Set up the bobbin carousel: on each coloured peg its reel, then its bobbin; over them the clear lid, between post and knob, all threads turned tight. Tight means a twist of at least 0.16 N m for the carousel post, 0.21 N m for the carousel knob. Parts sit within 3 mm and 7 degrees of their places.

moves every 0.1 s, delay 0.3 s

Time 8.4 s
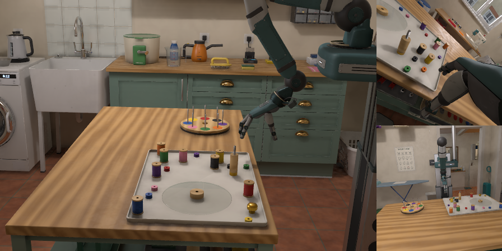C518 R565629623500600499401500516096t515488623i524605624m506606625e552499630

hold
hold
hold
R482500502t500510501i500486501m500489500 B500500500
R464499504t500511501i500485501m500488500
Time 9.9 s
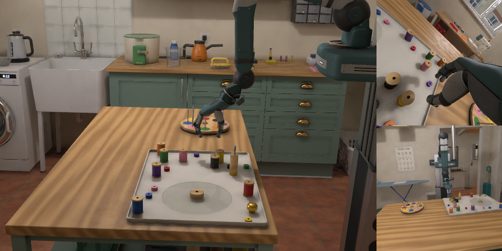C518 R518628626500600500401501512048t515515624i524578625m506578625e554488626

R444501506
R447504506
R457510505
R470514504
R485510502
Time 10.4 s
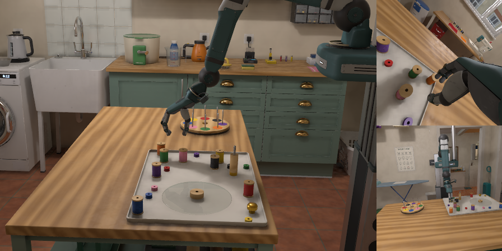C518 R488629629501600500401501512042t515518624i524575625m506575625e552494626

hold
R500500500
hold
R500502500
R500509501
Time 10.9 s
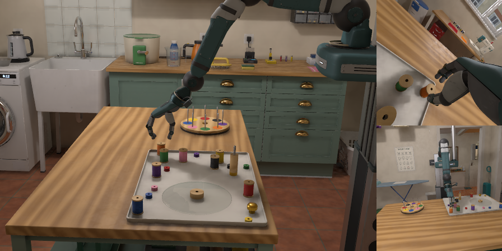C518 R477633631500600500401500512043t515518624i524576625m506575625e550504626

R500517502
R500519502
R499515501
R499508501
hold
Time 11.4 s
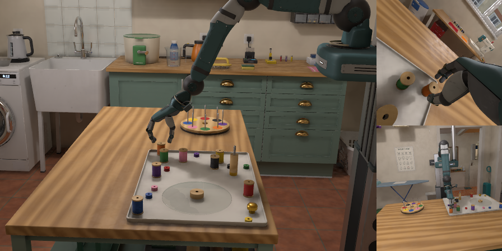C518 R477638631500600500401500512043t515518624i524576625m506575625e549507626

R501500500
hold
R500500500t500505500i500495500m500495500
R500500500500500500500
Ri500495500m500495500
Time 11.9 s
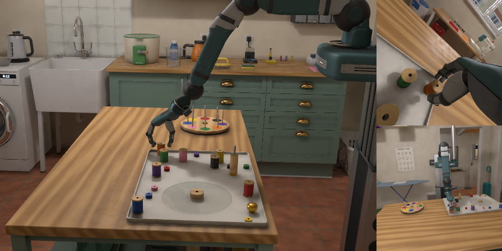C518 R477641632500600500401500512043t515518624i524576625m506575625e548511627

Rt500504500i500495500m500495500
Rt500504500i500495500m500495500
Rt500504500i500495500m500495500
Rt500505500i500494500m500495500
Rt500500499i500497500m501500500
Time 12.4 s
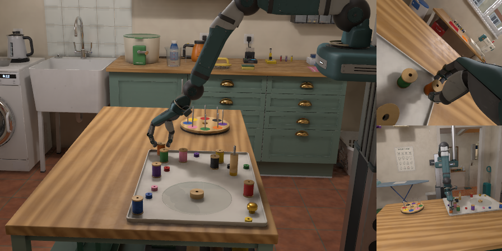C518 R477641631500600500401500512030t515523625i524569626m506569625e548511627

Rt500505499m500498499
Rt500509498i499497499m500497498
R500498500t501513497i499496498m500495497
R500484501t501511497m500495498
R502470503t501512497i499495498m500494498
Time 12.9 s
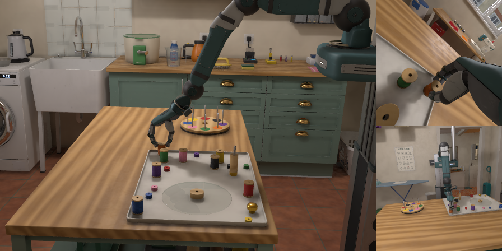C518 R477641631500600500401500512026t515524624i524565626m506566626e548511627

R511466514500503500500t501511498i499494499
R521470526500505500500
R526476535500507500500
R529483539500508500500
R531488541500509499500
